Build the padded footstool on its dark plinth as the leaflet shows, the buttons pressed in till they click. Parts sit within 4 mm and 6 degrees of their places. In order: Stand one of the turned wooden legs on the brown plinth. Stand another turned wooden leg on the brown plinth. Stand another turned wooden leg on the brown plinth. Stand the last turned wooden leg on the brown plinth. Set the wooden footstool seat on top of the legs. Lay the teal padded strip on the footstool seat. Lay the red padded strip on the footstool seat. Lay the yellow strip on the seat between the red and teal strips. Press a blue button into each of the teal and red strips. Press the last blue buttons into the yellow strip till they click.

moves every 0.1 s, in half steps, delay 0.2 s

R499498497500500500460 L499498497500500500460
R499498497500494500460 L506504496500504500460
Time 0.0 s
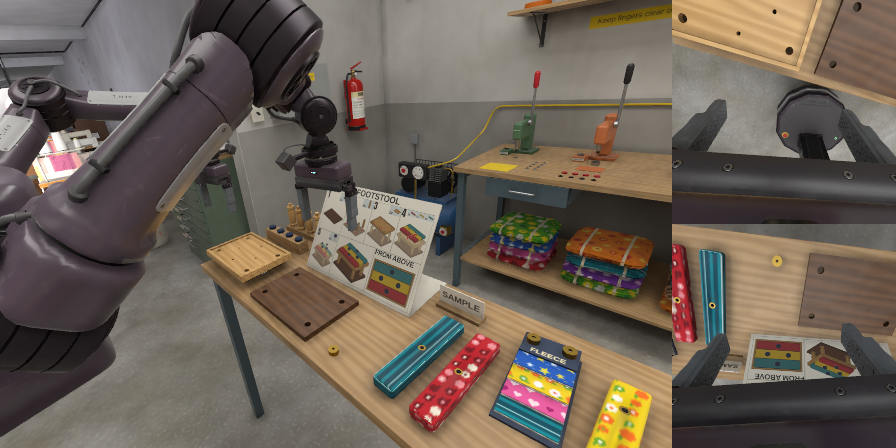C524 R488570409500600500420500560110e482490333 L406579474500600500580500440110e341497437

R499500497500486500460 L518512493500512500460
R499500497500478500500 L534520491500520500500
R499500497500472500500 L548526490500528500460
R500500496500472500460 L553530488500532500464
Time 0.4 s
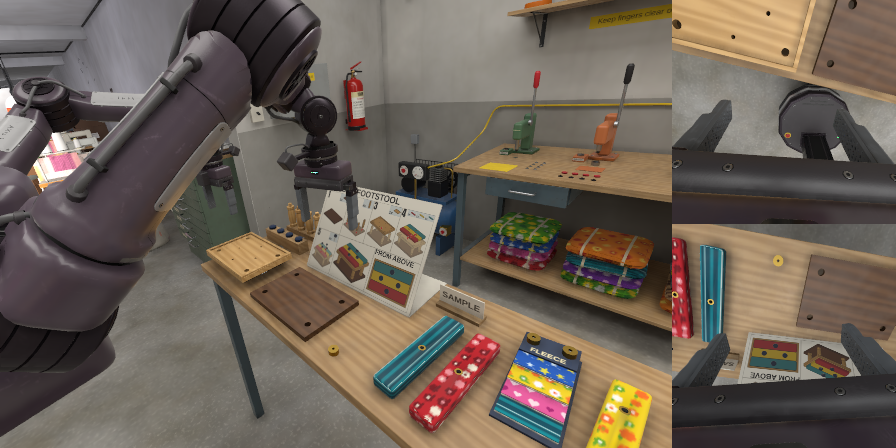C524 R488570409500600500416500554108e482490333 L409581474500600500576500435093e343498437

R500498496500476500463 L556532485501532498500
R499498497502484501500 L556532485501532498500
L554532486502534501500
L556532487502534501500
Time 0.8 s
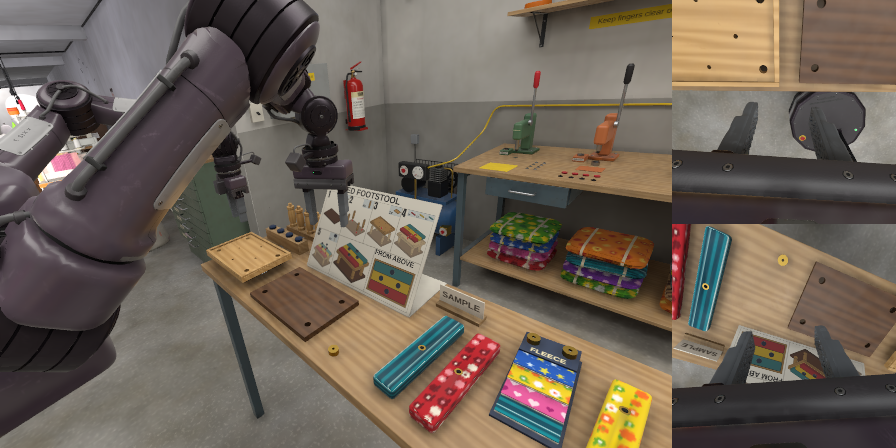C524 R488570409500600500407500536051e481489333 L421588472500600500559500419050e353500438

L556532487501532498500
L553534488501532498500
L550532489500532500500e560544491
L546526489500528500500e557544489
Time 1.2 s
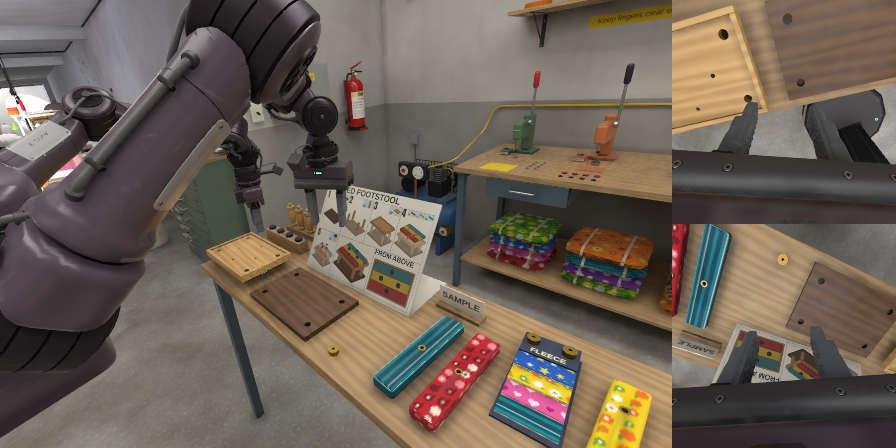C524 R488570408500600500406500535050e481489333 L434595469500600500536500407050e366505436

L534522491500522500500
R497498497 L520512493501514498500
hold
hold
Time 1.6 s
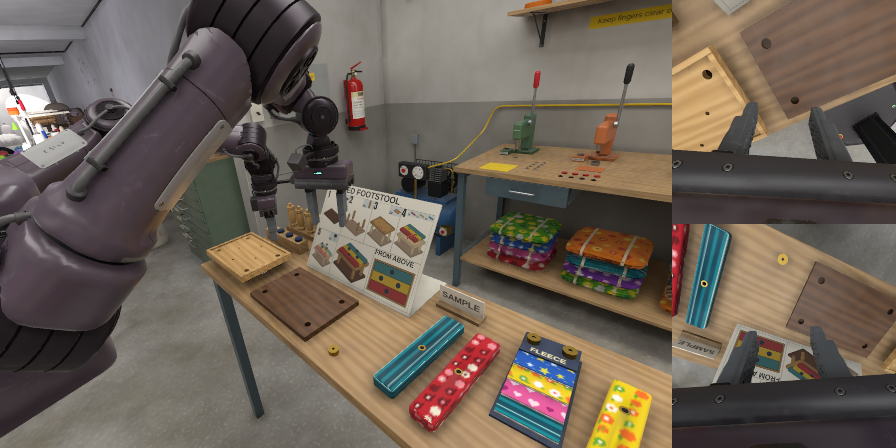C524 R488570408500600500406500535050e481489332 L444602467500600500516500401050e378512433

hold
hold
hold
hold
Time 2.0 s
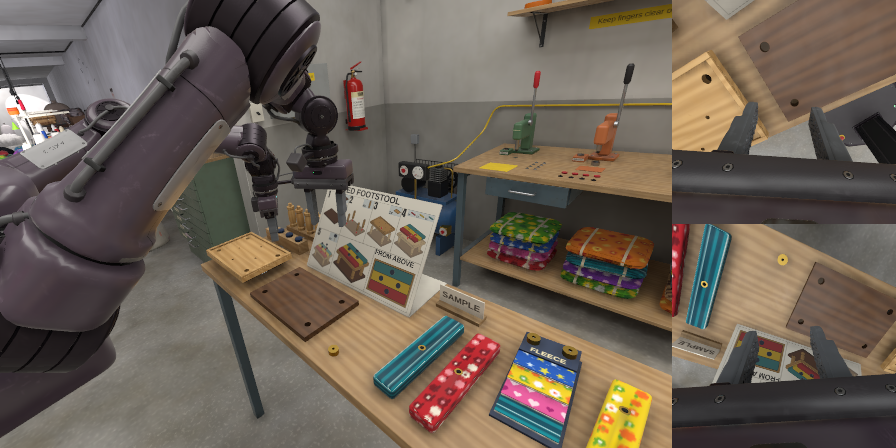C524 R488569408500600500406500535050e481489332 L444601467500600500516500401050e377512433

R497498497 L495498496
hold
hold
hold
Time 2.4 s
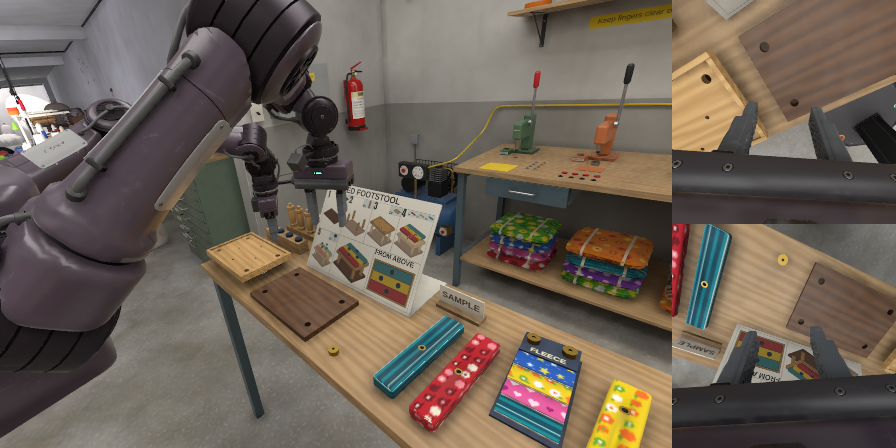C524 R488570408500600500406500535050e481489332 L444601467500600500516500401050e377512434

hold
B501501500
B505504500
R496500498 B511507501
B517511502
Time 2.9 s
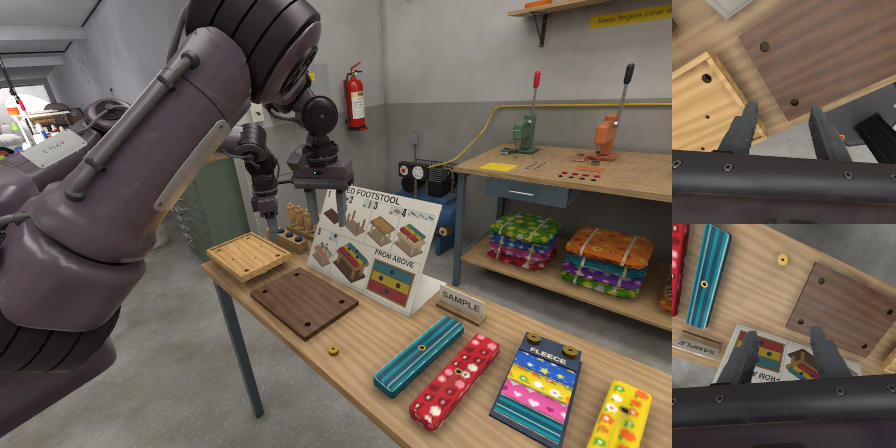C524 R488569408500600501406499535050e481489332 L444601467500600500516500401050e377512434

B522515502
B526518502
B530521502
L494498498 B534523503
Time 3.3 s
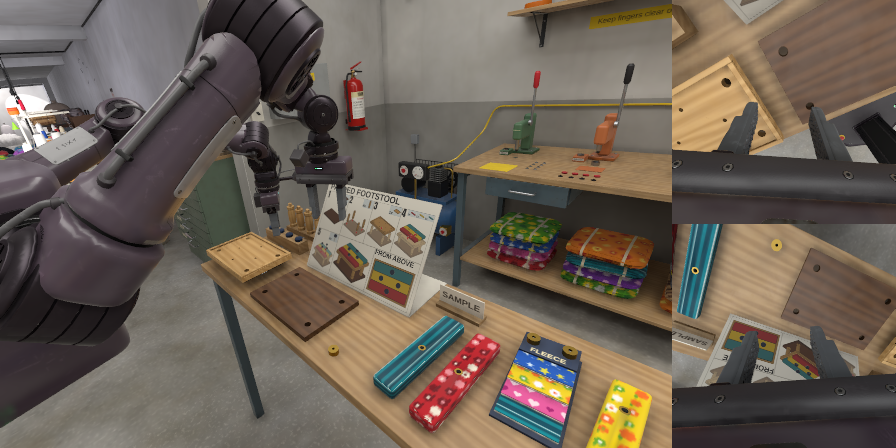C524 R488570419500600501406499535050e481489342 L444601477500600500517500401050e377512442

B537526503
B540527503
B542529503
B544530504
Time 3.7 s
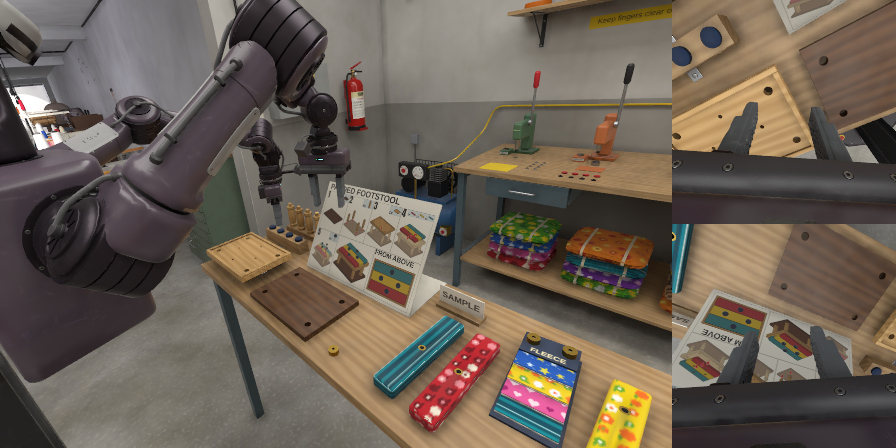C524 R488570438500600501406499534050e482489360 L443601497500600500518500402050e377512460

B545531504
B545531504
B545531504
B544530504
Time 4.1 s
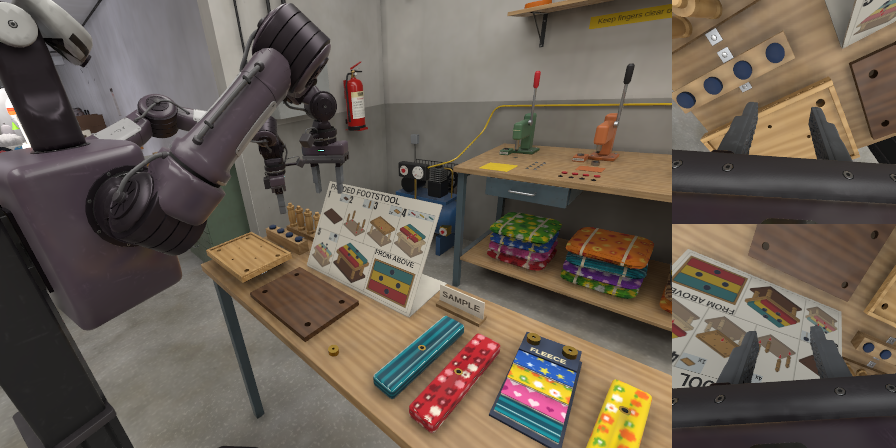C524 R487570464500600500406500533050e483489385 L442602522500600500519500402050e376512483

B543529503
B541528503
B538526503
B534524503
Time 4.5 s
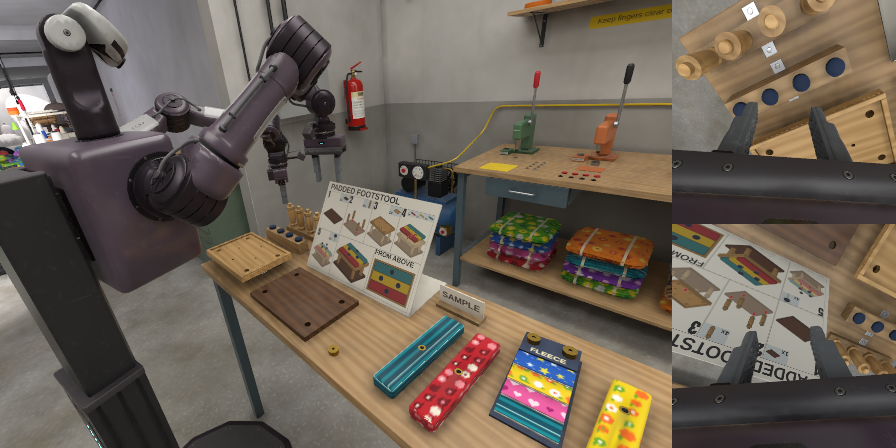C524 R486570489500600500405500532050e483489410 L440602546500600500520500402050e375512507

B531521503
B527518502
B522515502
B517512501
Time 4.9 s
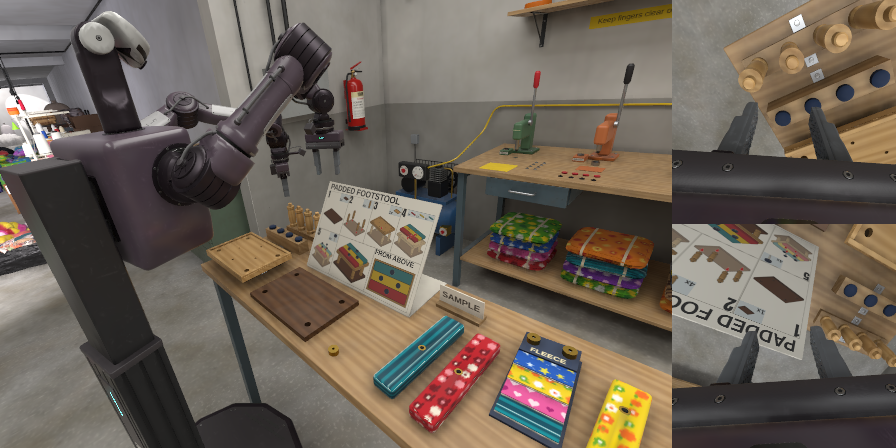C524 R485570510500600500405500531050e483489433 L439602567500600500521500402050e374511530

B512508501
B507505501
hold
hold
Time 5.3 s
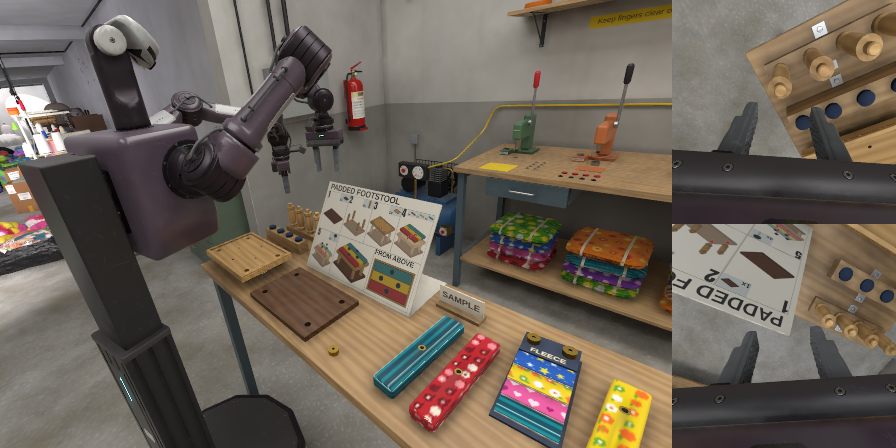C524 R485570517500600500405500531050e483489440 L438602574500600500521500402050e373511536

hold
hold
hold
hold
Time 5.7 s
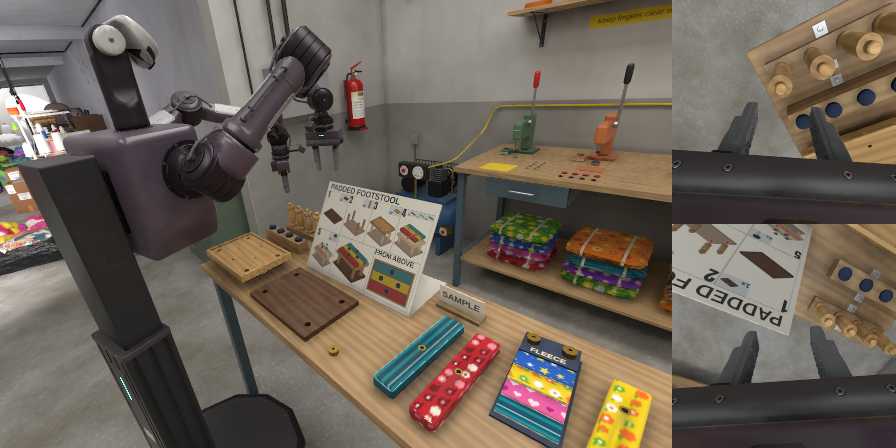C524 R485569516500600501405500531050e483489440 L438601573500600500521500402050e373511537

hold
hold
hold
R495510517 L493516501
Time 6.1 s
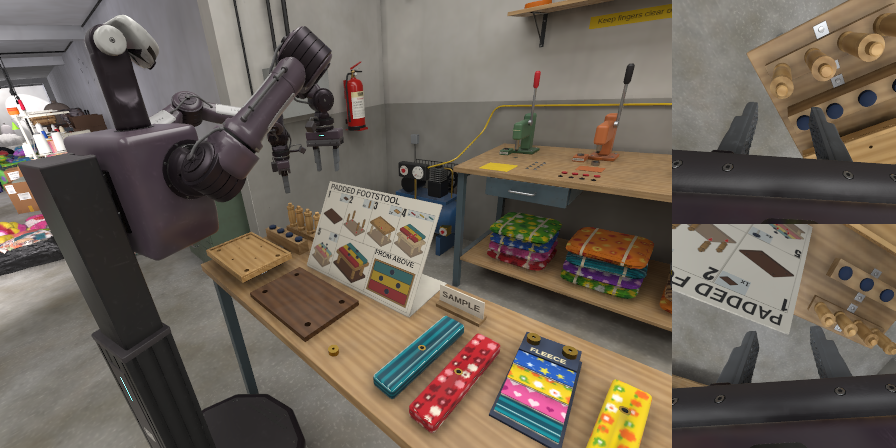C524 R485570517500600500405500531050e483489441 L438602574500600500521500402050e373512537

R493524541 L491532507
R490540563 L488540512500498500500e509540510
R487548575 L488536512
R478560571 L491524505
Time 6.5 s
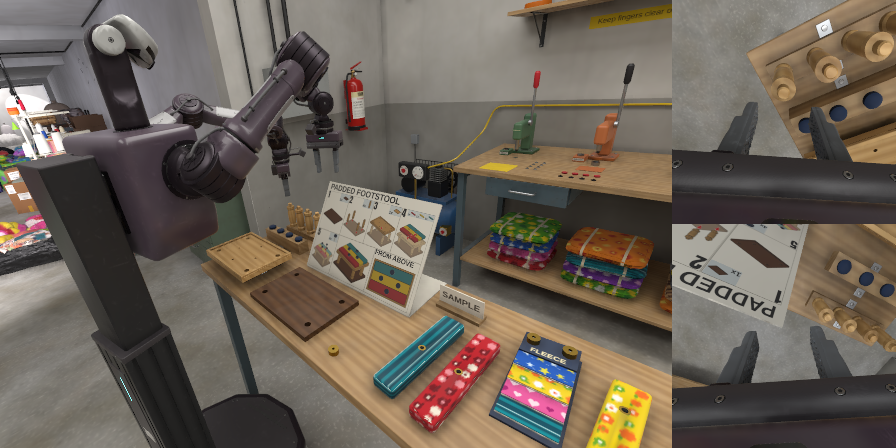C524 R485573523500600500405499531050e481491446 L438606575500600500521500402050e373514538

R467568556501498498500
R458574537 L496496494
R453578523
R453582519
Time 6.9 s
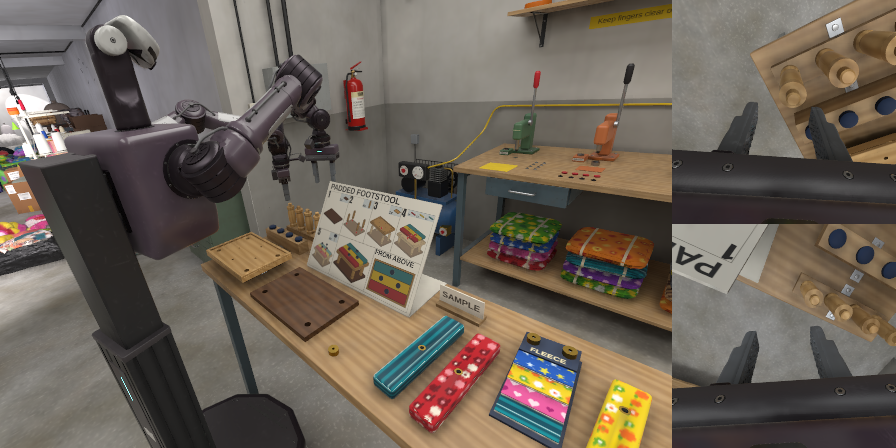C524 R479588538500600500405500530050e476500461 L436611576500600500522500402050e373518539

R454580515
R462566512
R470548509
R481524503
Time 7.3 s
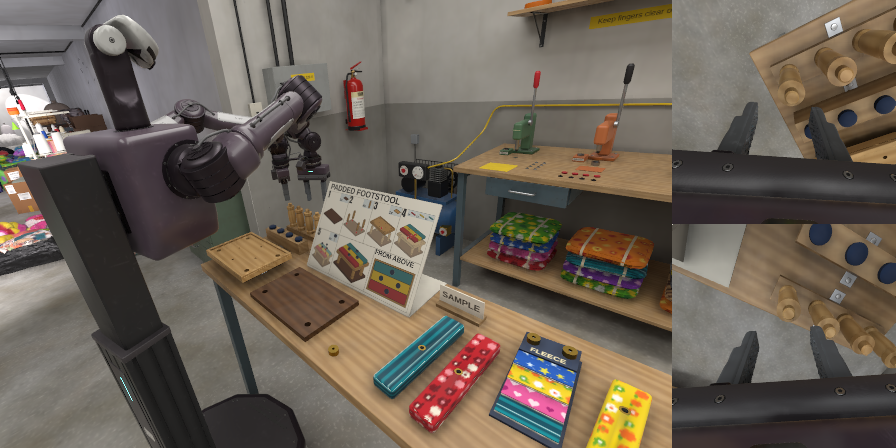C524 R469607543500600500405500530050e473512470 L436610576500600500522500402050e373518540

hold
hold
hold
hold
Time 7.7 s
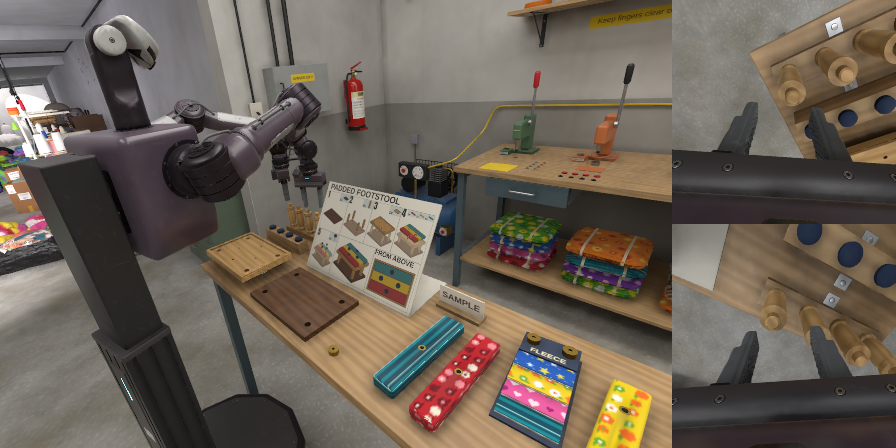C524 R466610544500600500405500530050e473515472 L436610576500600500522500402050e372518540

hold
R502498496
hold
hold
hold
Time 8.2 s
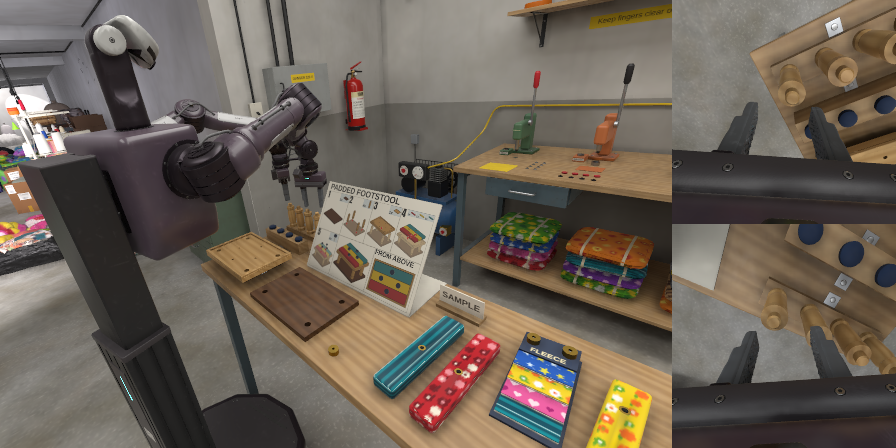C524 R467610544500600500405500530050e473514472 L436610576500600500522500402050e373518540

R506512487 L506512492
R511528481 L513528486
R510544482 L510544487499502502500
R504550491 L503552493
R500554496e503552514 L499554497500500500500e515552500
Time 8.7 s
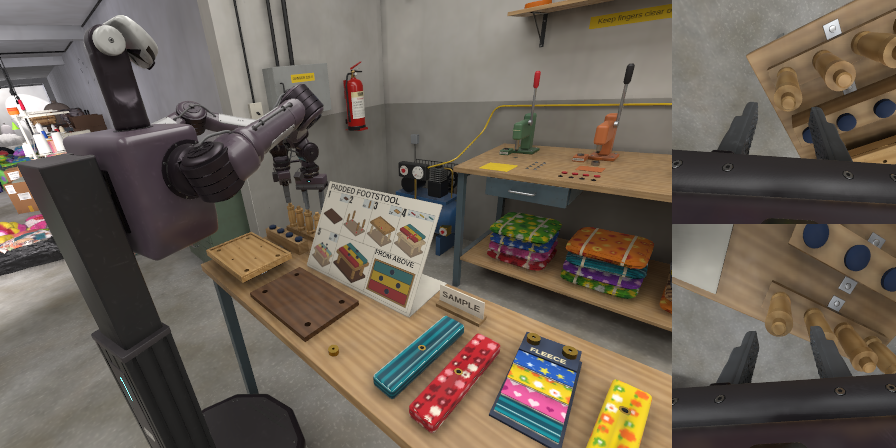C524 R468613542500600500405500530050e475516471 L438613575500600500522500402050e374520539

R499554497 L496552498
R499552497 L494550498
R499542497 L497542497
R498522495 L497522497
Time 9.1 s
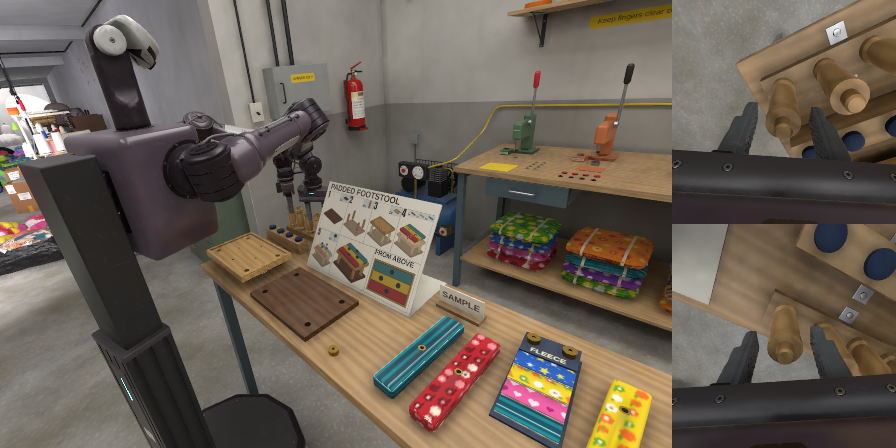C524 R469625541500600500405500530050e477525472 L439625574500600499521500402050e376529540

L497504497
R497498497
hold
hold
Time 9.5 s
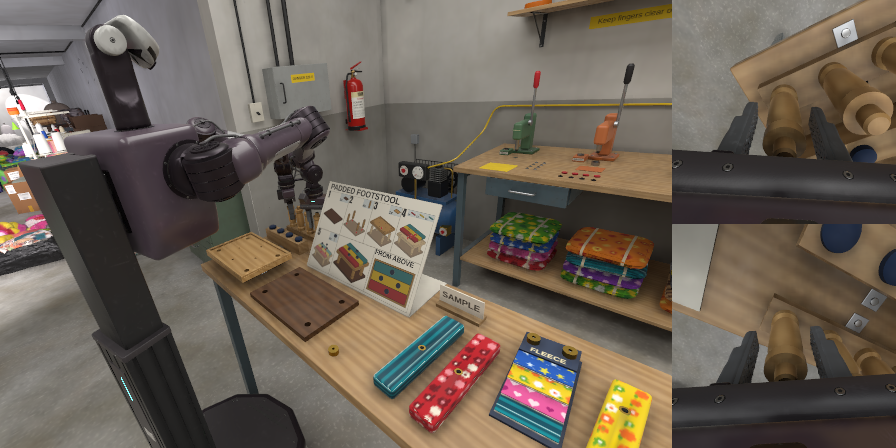C524 R469631541500600500405500530050e477528473 L439631575500600500521500402050e377532540

hold
R499500497500500500467 L497500497500500500468
hold
R499498497 L497498497
hold
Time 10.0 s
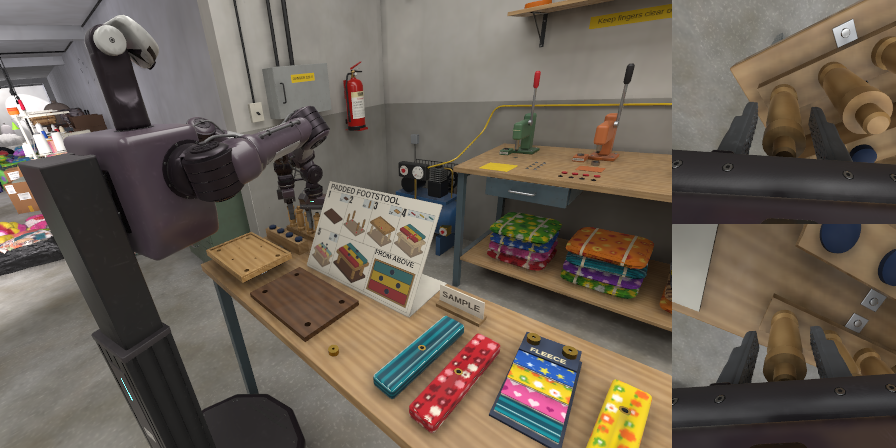C524 R469632541500600500405500530050e476529473 L438631575500600500521500402050e377533540

hold
hold
hold
hold
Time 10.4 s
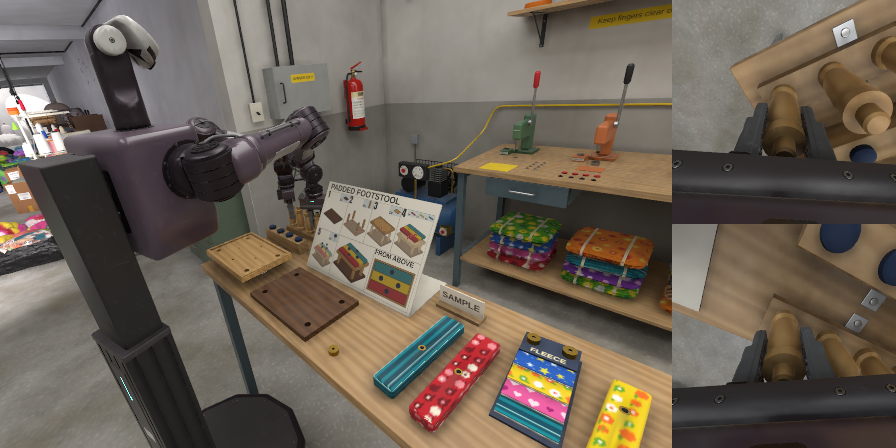C524 R469631541500600500405500530030e476529473 L438631575500600500521500402031e377533540

R499488497 L497488497
R499470497 L497468497
R500454496 L497444497
R500442496 L498428495
R495430491500498500500 L492428483500510500500
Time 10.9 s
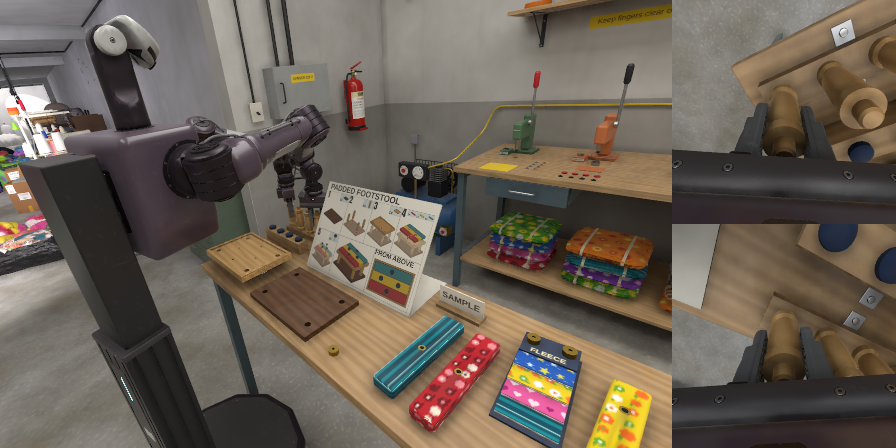C524 R469629541500600500405500530030e477527472 L439628575500600500521500402031e376531540

R488418482500490500500e499450487 L483438464500530500500e478450501
R477418466498478499500e503442477 L475456446500546500500e468450504
R467426451498466499500e509446469 L470474433500558500500
R462434442499460502500e513452464 L469486426500566500500
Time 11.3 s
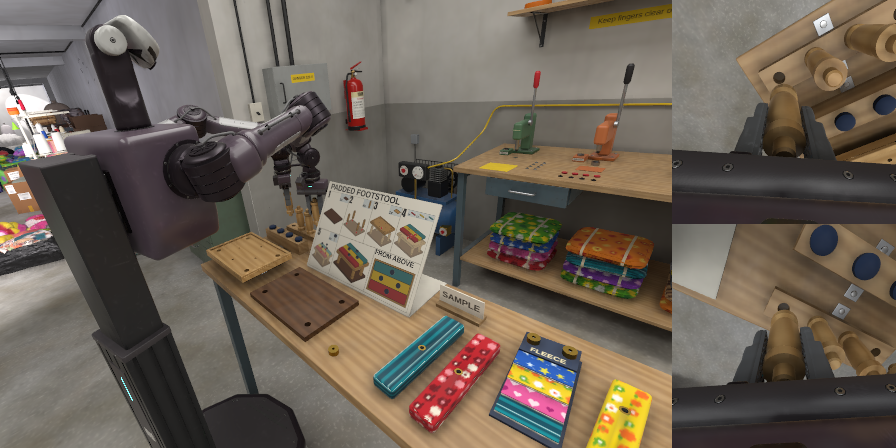C524 R468614540500600501404500527030e478518469 L437614571500600500511500401031e371520541

R462438440499458502500e511456463 L469488426500568500500
R466446448499462502500e505460467 L471488426499566502500
R472458458497470501500 L471488426499566502500
R483472473498482499500 L471488426498566499500
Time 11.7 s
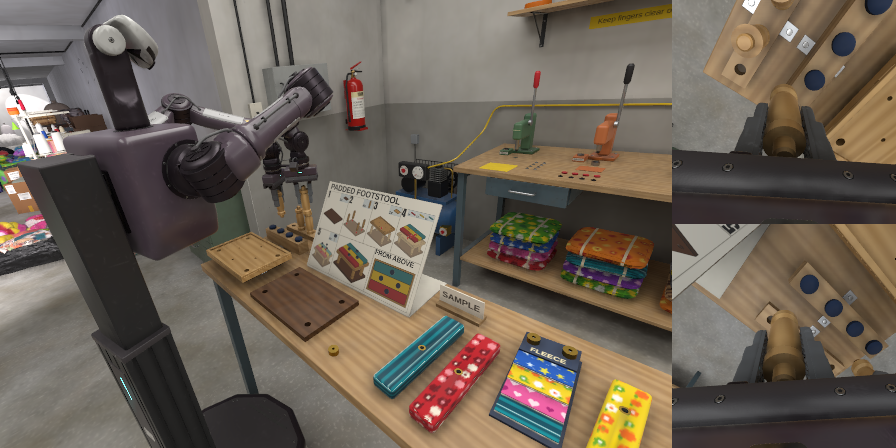C524 R460599528500600500400500498030e482505459 L431610556500600501463501407031e362511542

R492488488500492500500 L470490428498564499500
L473490436500558500500e489476491
L479490447500546500500e495480491
L485494463500530500500e498488495
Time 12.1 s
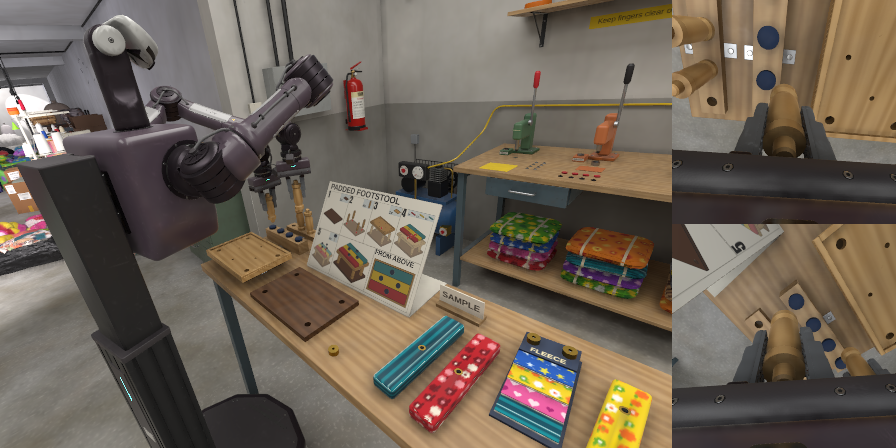C524 R456592522500600500402500482030e482501455 L424607540500600500423500437031e356505541

L492498483500514500500
hold
L500498500
hold
